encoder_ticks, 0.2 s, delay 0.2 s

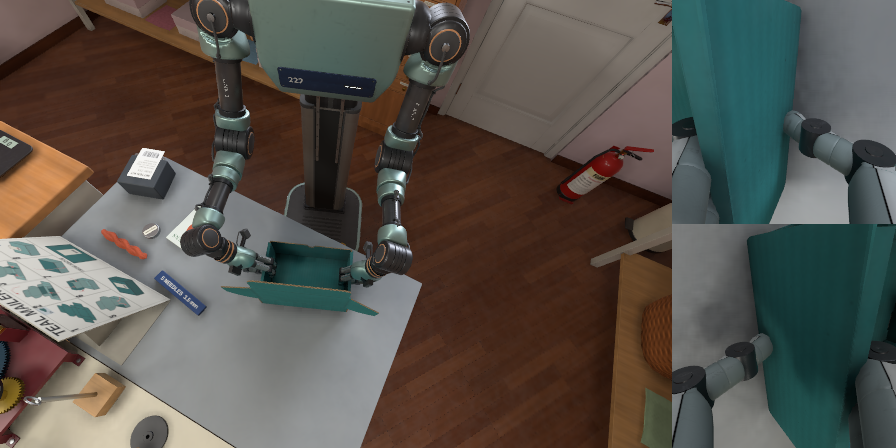R joints 12 3 84 38 -95 -87, 484 -120 30, 0 58 -82, -1 82 58, 11, tips 0 -16 143, 12 12 144, -12 12 144. L joints 12 -6 89 15 -98 -86, 485 124 22, 2 -34 -94, -1 94 -34, 2, tips 0 7 141, 12 -13 146, -12 -13 146. Torso joints 772. Base. Camera 740 50 914, -44 2 -90, -10 99 7
2190,2079,3003,2485,962,1058,11,0,-16,143,12,12,144,-12,12,144,2182,1985,3056,2214,928,1074,2,0,7,141,12,-13,146,-12,-13,146,772,0,0,2048

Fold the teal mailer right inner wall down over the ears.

2197,2093,2938,2524,1002,1024,0,0,9,131,12,-5,137,-12,-4,137,2184,1987,3033,2217,938,1073,0,0,-12,130,12,8,136,-12,9,135,770,0,0,2048
